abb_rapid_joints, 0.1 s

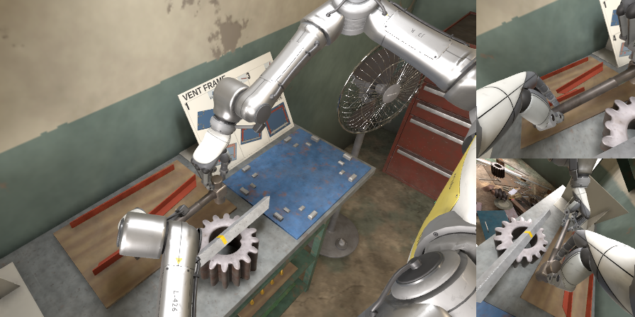R joints 106 32 -107 99 111 -29 -6, 602 78 171, -2 -13 -99, 13 98 -14, 13, tips 15 30 134, 16 70 135, 7 49 67, -11 47 60. L joints 30 63 -36 118 51 -60 52, 628 281 126, -3 -26 -97, -99 12 0, 6, tips 16 -35 134, 17 -65 135, 7 -48 67, -11 -47 60. Torso joints 782. Base. Camera 177 543 834, 44 -58 -68, -79 -61 0
T_ROB_R: MoveAbsJ [106.1,31.8,-106.7,99.2,110.6,-29.5,-5.9], vmax, fine, tool0;
T_ROB_R: g_MoveTo 13.4;
T_ROB_R: Set_thumb [15.2,30.1,133.8];
T_ROB_R: Set_index [16.5,70.4,135.4];
T_ROB_R: Set_middle [6.8,48.9,67.4];
T_ROB_R: Set_ring [-10.6,46.9,60.0];
T_ROB_L: MoveAbsJ [29.9,62.7,-35.8,118.5,50.6,-60.0,52.1], vmax, fine, tool0;
T_ROB_L: g_MoveTo 5.6;
T_ROB_L: Set_thumb [16.0,-34.9,133.8];
T_ROB_L: Set_index [17.4,-65.2,135.2];
T_ROB_L: Set_middle [6.8,-48.3,67.3];
T_ROB_L: Set_ring [-11.1,-47.0,60.2];
Set_torso [781.5];
Set_base [0.0,0.0,0.0];

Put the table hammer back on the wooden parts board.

T_ROB_R: MoveAbsJ [104.1,28.6,-109.7,97.4,107.5,-27.4,-4.7], vmax, fine, tool0;
T_ROB_R: g_MoveTo 0.0;
T_ROB_R: Set_thumb [18.2,69.1,116.8];
T_ROB_R: Set_index [24.5,29.1,114.5];
T_ROB_R: Set_middle [6.7,48.7,68.1];
T_ROB_R: Set_ring [-10.6,47.0,60.0];
T_ROB_L: MoveAbsJ [26.7,59.4,-37.9,115.3,45.4,-56.7,51.3], vmax, fine, tool0;
T_ROB_L: g_MoveTo 0.0;
T_ROB_L: Set_thumb [20.0,-73.9,114.8];
T_ROB_L: Set_index [24.2,-26.1,114.1];
T_ROB_L: Set_middle [6.7,-48.3,67.3];
Set_base [0.1,0.1,0.0];
